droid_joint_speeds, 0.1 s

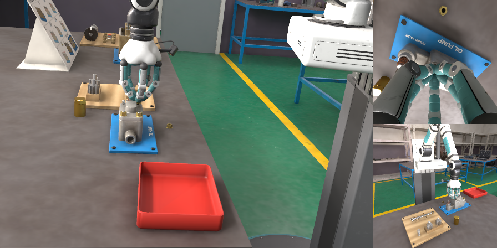R joints -12 40 109 0 31 -64, 549 109 97, 0 0 -100, 24 97 0, 5, tips 0 -10 146, 10 -3 146, 5 9 146, -7 8 146, -10 -4 146. Torso joints 715. Camera 346 1198 441, 6 -94 -35, -99 -10 9

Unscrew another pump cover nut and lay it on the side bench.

[-0.01, -0.01, 0.03, -0.03, -0.04, -1.98, 1.00, 0.000, 0.000, 0.000, 0.000, 0.000, 0.000, 0.000, 0.000, 0.000, 0.000, 0.000, 0.000, 0.000, 0.000, 0.000, 0.000]
